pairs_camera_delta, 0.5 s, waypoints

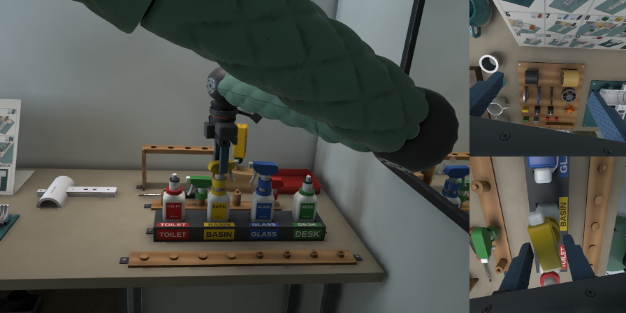R -36 22 1025, -6 93 35, 29 35 -89, 40. L -975 -171 1057, -6 93 35, 100 9 -5, 110. Base. Camera 1383, 7 -93 -35

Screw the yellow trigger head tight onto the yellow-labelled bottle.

R: position x=+2 y=-26 z=-9 rotation rx=+0.9 ry=-13.4 rz=-4.8 | L: position x=+0 y=+0 z=+0 rotation rx=+0.0 ry=+0.0 rz=+0.0 | base forward=+0 left=+0 turn_left=+0.0
